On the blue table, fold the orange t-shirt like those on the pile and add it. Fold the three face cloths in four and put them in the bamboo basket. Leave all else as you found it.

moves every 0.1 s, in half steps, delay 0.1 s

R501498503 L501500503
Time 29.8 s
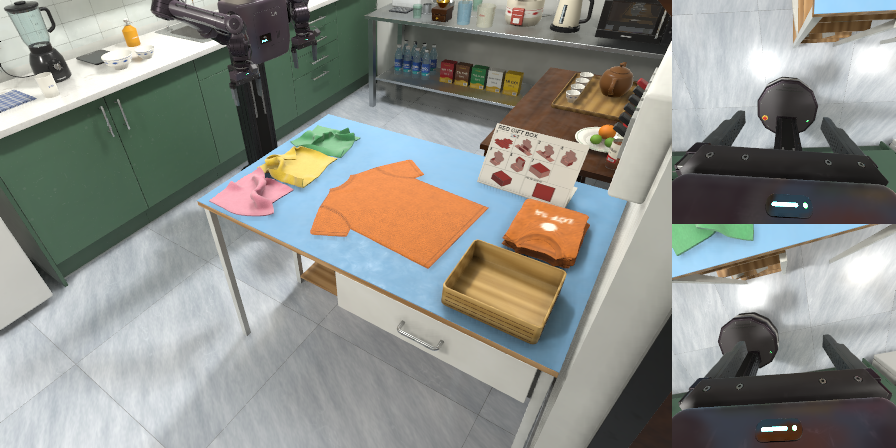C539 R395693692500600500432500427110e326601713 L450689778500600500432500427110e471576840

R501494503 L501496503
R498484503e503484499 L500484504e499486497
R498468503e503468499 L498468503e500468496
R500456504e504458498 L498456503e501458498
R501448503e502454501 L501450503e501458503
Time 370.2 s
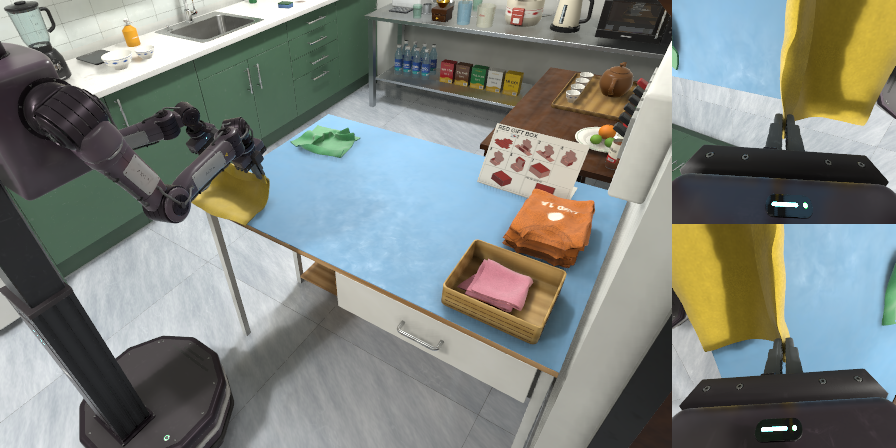C539 R422708568516596524554471579004e383661469 L376708598517595525447530421005e293661533

R481520470486496508500 L477520465486496508500
R480526471488498509500 L478526467486498508500
R482528472488498509500 L481528470488498509500
R482528472486498508500 L479528469486498510500
R482526472485498509500 L479526469485498509500
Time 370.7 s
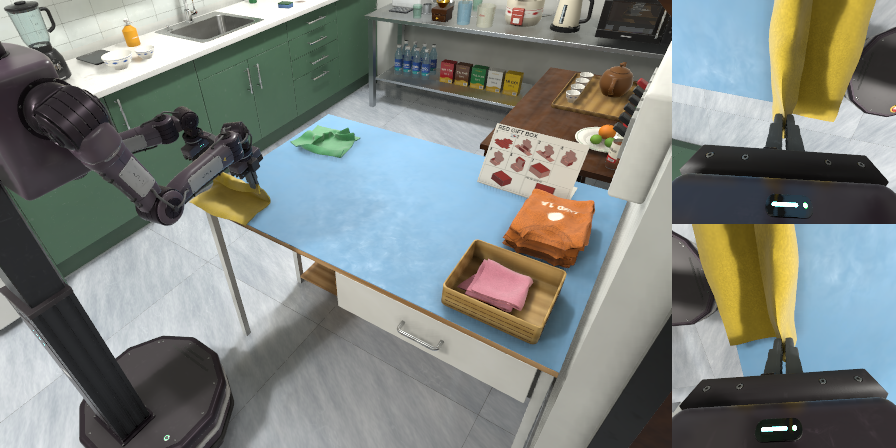C539 R416714559507599511553486583004e378662470 L370714589507599512447514416004e292662529

R481526470485498509500 L479526469485498509500
R481526470485498509500 L479526469485498509500
R480528471482498510500 L479528469484498511500
R484528473482498510500 L481528470482498510500
R488526478485500509500 L486526477483498508500
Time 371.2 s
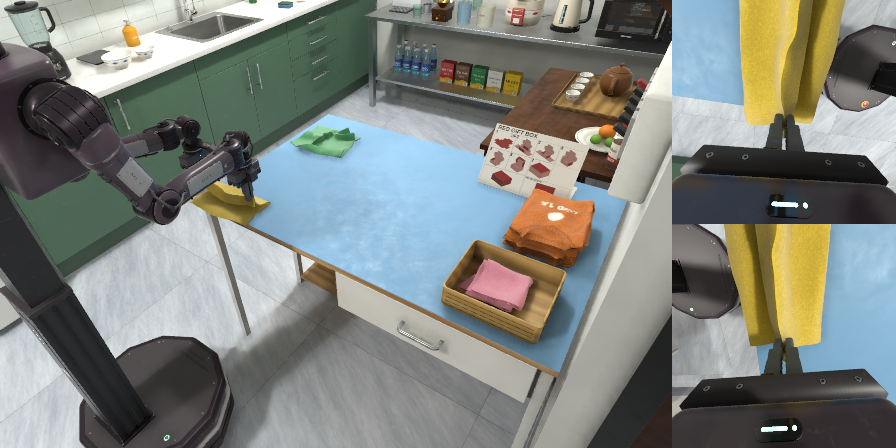C539 R411722552498600496552504585004e377661472 L365722580498600497448496415004e294662527

R490524482488500509500 L488524481486500508500
R491518488490500505500 L491516488491500506500
R492510490492500505500 L494510491494500506500
L496504495496500502500
R498500496
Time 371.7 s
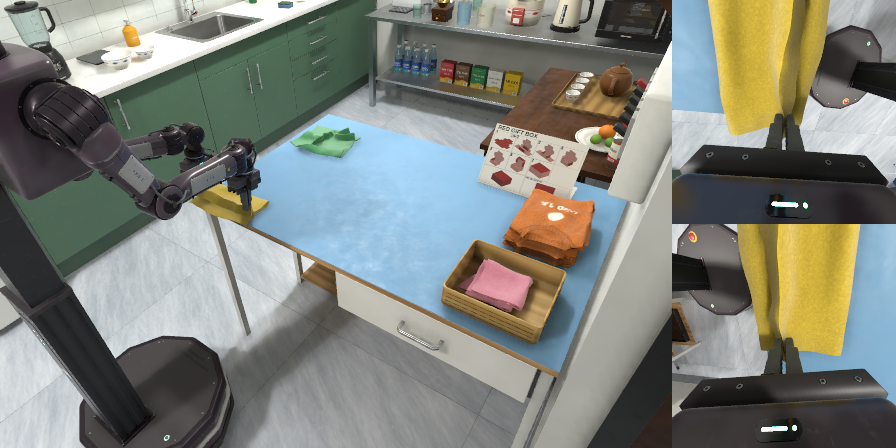C539 R409728548492599487552516584004e377660475 L363727577492599487449484416004e297661527

hold
hold
R498506499 L497506498
R498512499 L497512498
R498514499 L498514499
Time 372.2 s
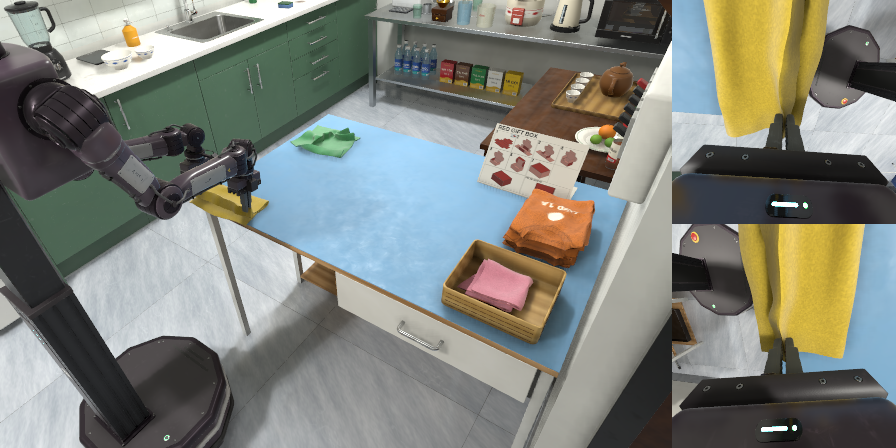C539 R409729548492599487552516584004e378660475 L363729576492599487449484416004e297661527

R498514496 L498512499
R498510496 L497508498
R498508496 L498504496
hold
R498502496
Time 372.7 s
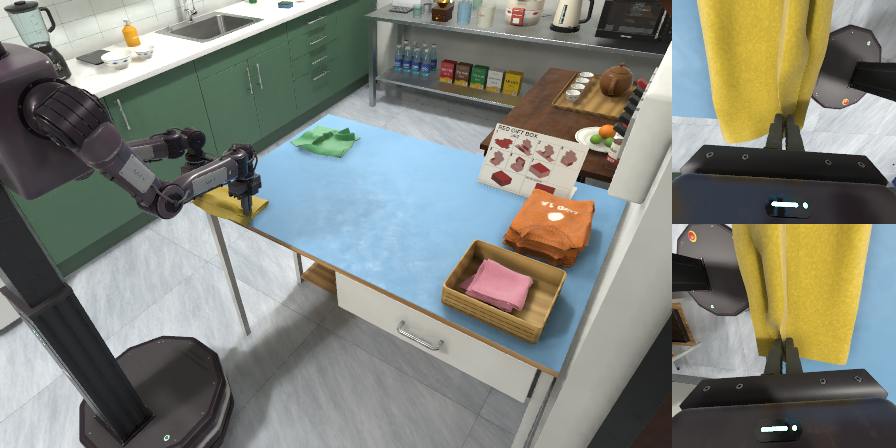C539 R409732548492599487552515584004e378660475 L363731576492599487449485416004e297661527

R494502494
R494502491
R493500489
R493500489 L498498499
R494500491
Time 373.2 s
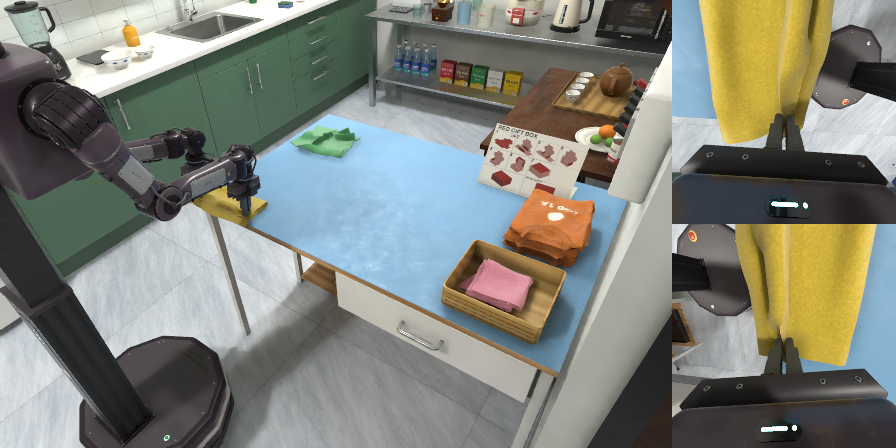C539 R408732547492599487552515584004e377661473 L363731576492599487449485416004e297661527

R495502492
hold
hold
R497500493498500499510 L497498498500500500510
R495498492498500499525 L496498495500500500524
R495498490 L494498491
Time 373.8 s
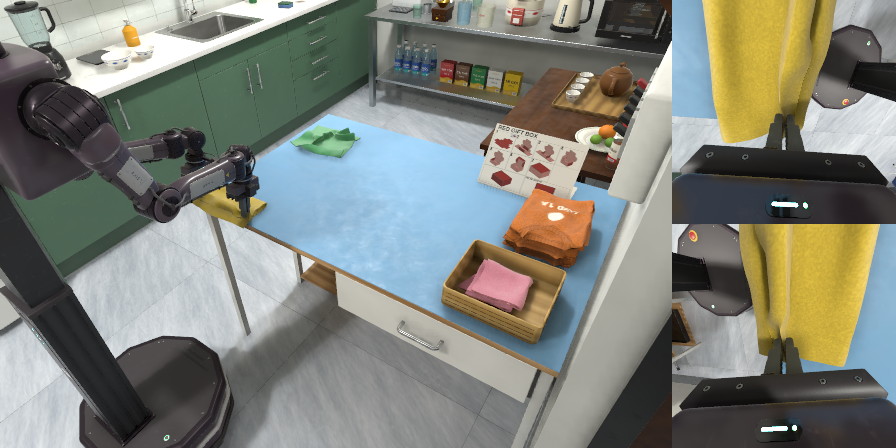C539 R408732546492599487552515584004e376662472 L363731576492599487449485416004e297661527

R493496489500500500528 L493498489500500500528
R491496488 L491498488
R491498488 L493498489
L495500492
R498498496 L496498495
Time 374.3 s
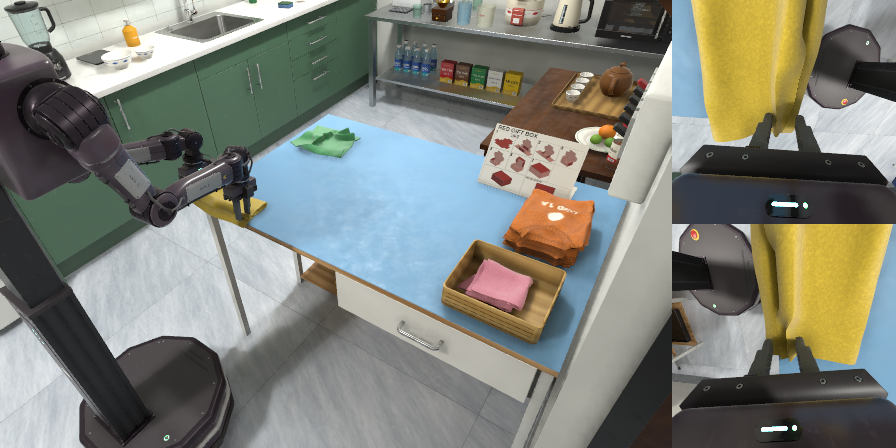C539 R406731543493599487552515584032e375663469 L361731574492599487449485416032e295662525

R498486496 L496484495
R496472495 L496470495
R497456498507500497500 L498456499506500494500
R499444502512500491500 L500446500512500491500
R501442503516500489500 L501444503516500489500
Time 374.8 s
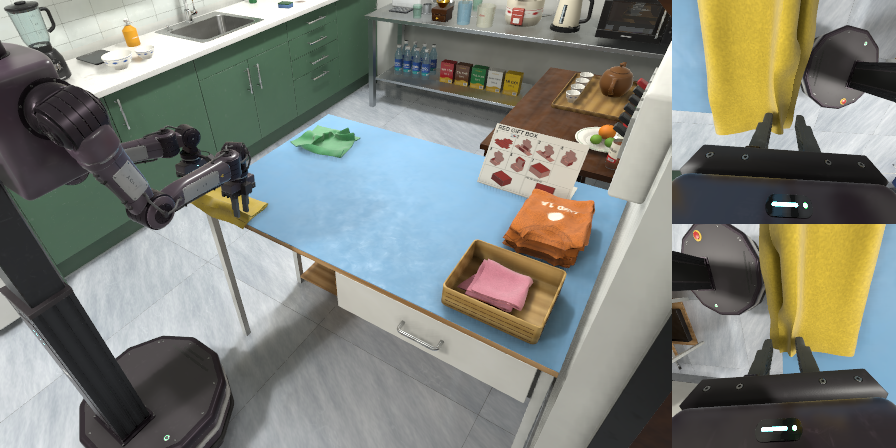C539 R406724543494599490552511585032e371664466 L361724573495599490448489415032e291664523

R502448504517500487500 L501448506517500487500
R502460504514500490500 L502460504514500490500
R501474503509500494500 L502474501509500494500
R502488501 L502486501
R501496498
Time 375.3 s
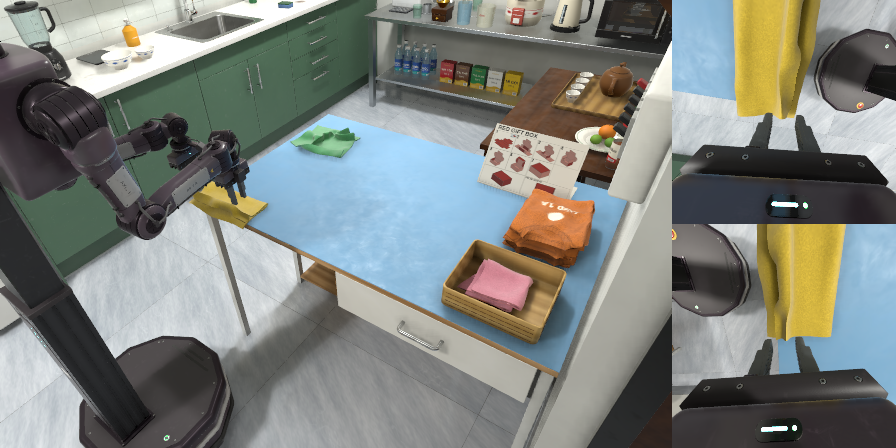C539 R407714544503600502552496585032e369665461 L362713574504600502448504415032e285665522

hold
hold
hold
hold
R502508501498502503468 L498514499498504503510
R504518505497504505500 L499528502496506507500
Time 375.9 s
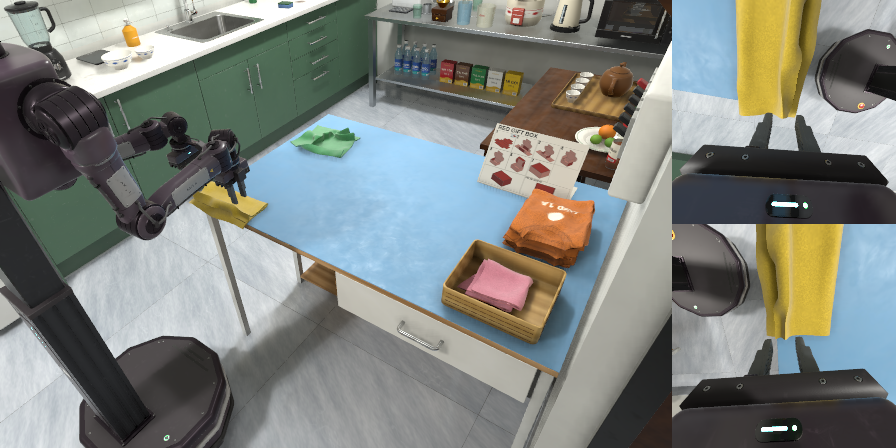C539 R407714544503600502553497585032e369665461 L362713574503600502448503415032e285665522

R504528505498504503500 L499536502497504505500
R503532499499502502500 L500540500
R502532497 L498542496
R499530497 L498538496
R499526497 L497532498
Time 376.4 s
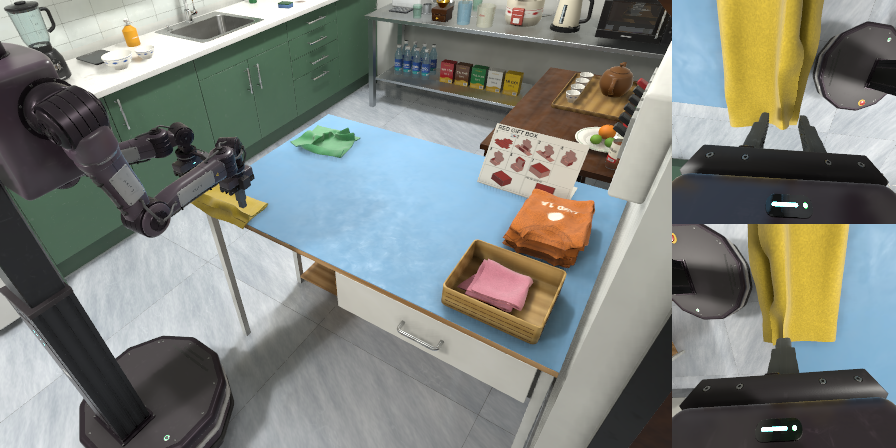C539 R408723544500600500554500584000e372665462 L362725574500600500446500416042e287665522

R498522499 L498526499500500500487
R498520499 L498516499
R499518497 L500508500503502499472
R498514496 L500504500
R495512497 L498502499500500500466
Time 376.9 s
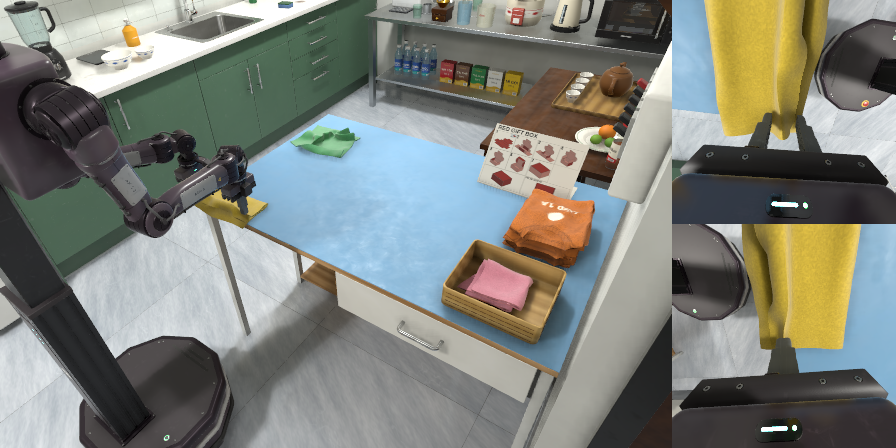C539 R408728544500600500554500584000e374665462 L362730575500600501445500417020e288665523

R494512494 L500498500
R494510494
R495510492
R495512492
R495512492
